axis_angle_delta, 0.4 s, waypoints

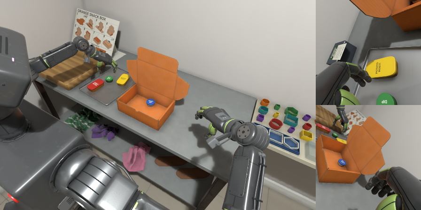R 428 -365 1038, 22 27 -94, 61 71 35, 60, tips 15 9 125, 21 84 125, 4 84 125, -13 85 121, -27 87 110. L 622 293 928, 13 12 -98, -71 70 -1, 70, tips 15 -4 124, 24 -89 125, 6 -89 125, -10 -40 66, -21 -39 60. Base. Camera -41 -400 1564, 64 32 -70, 49 -87 6

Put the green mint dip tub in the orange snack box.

right position: 0.0 0.0 0.0; gripper: 6.1; thumb: 0.0 0.0 0.0; index: 0.0 0.0 0.0; middle: 0.0 0.0 0.0; ring: 0.0 0.0 0.0; little: 0.0 0.0 0.0
left position: 0.9 0.5 -6.4; rotation: 0.08 0.99 -0.08 0.1; gripper: 7.0; thumb: 0.0 0.0 0.0; index: 0.0 0.0 0.0; middle: 0.0 0.0 0.0; ring: 0.0 0.0 0.0; little: 0.1 0.0 0.1
base: 0.0 0.0 0.0
